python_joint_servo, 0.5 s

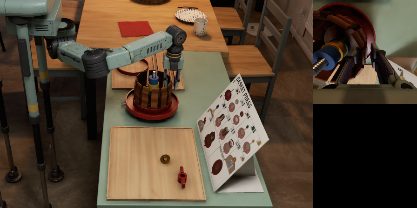R joints 65 104 -81 96 -75 96 -59, 723 -130 139, 0 0 -100, 100 4 0, 31. Torso joints 584. Base. Camera 525 -1712 1187, 7 80 -59, 100 -4 7
arm.servo_j([1.131, 1.814, -1.421, 1.683, -1.309, 1.682, -1.030])
arm.gripper.move(0.031)
torso.move(0.584)
base.move(0.000, 0.000, 0.000)

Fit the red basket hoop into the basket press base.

arm.servo_j([1.118, 1.886, -1.350, 1.623, -1.236, 1.758, -1.042])
